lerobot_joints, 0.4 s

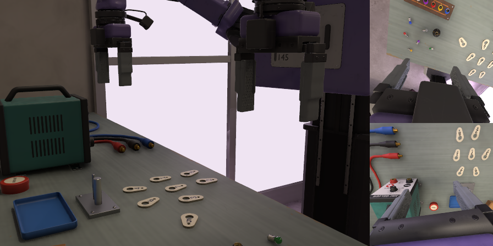R joints 134 38 43 93 98 89 -170, 537 -235 222, 0 0 -100, 0 100 0, 94. L joints 148 0 3 92 15 -66 22, 542 226 209, 0 0 -100, 0 -100 0, 94. Torso joints 714. Camera 949 529 285, -62 -76 -19, -77 63 -1
{"right_j1.pos": 134.1, "right_j2.pos": 37.8, "right_j3.pos": 43.0, "right_j4.pos": 92.8, "right_j5.pos": 97.7, "right_j6.pos": 89.1, "right_j7.pos": -170.2, "right_grip.pos": 100, "left_j1.pos": 148.0, "left_j2.pos": 0.3, "left_j3.pos": 3.4, "left_j4.pos": 92.1, "left_j5.pos": 15.4, "left_j6.pos": -65.7, "left_j7.pos": 22.0, "left_grip.pos": 100, "t1.pos": 714.5}

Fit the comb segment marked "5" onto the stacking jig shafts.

{"right_j1.pos": 133.3, "right_j2.pos": 38.1, "right_j3.pos": 42.9, "right_j4.pos": 93.3, "right_j5.pos": 97.4, "right_j6.pos": 87.9, "right_j7.pos": -169.3, "right_grip.pos": 100, "left_j1.pos": 147.2, "left_j2.pos": 0.3, "left_j3.pos": 3.3, "left_j4.pos": 92.6, "left_j5.pos": 14.9, "left_j6.pos": -64.1, "left_j7.pos": 21.5, "left_grip.pos": 100, "t1.pos": 672.1}
